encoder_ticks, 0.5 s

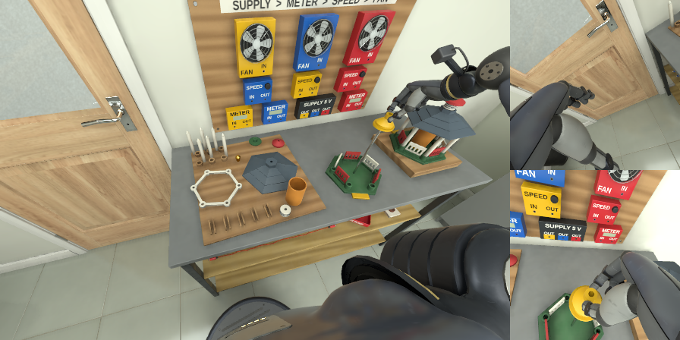R joints 109 110 -90 102 85 -67 35, 401 -601 280, 21 28 -94, 81 -59 1, 7, tips 16 31 125, 16 62 126, 7 44 68, -10 41 61, -21 40 55. L joints 93 87 -67 131 82 -83 44, 421 340 312, 0 0 -100, -100 0 0, 96, tips 15 12 123, 21 -106 124, 4 -106 125, -13 -107 122, -28 -104 102. Torso joints 710. Base. Camera 121 -32 599, 59 -27 -76, -41 -91 0
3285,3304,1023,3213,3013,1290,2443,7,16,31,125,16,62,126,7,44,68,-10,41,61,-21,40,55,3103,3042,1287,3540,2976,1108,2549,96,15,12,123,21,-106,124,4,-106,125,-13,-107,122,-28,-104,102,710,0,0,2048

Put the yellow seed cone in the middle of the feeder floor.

3291,3316,963,3221,2995,1336,2444,0,17,36,124,16,56,124,7,44,68,-10,41,61,-21,40,55,3103,3042,1287,3540,2975,1108,2549,96,15,12,123,21,-106,124,4,-106,125,-13,-107,122,-28,-104,102,711,0,0,2048
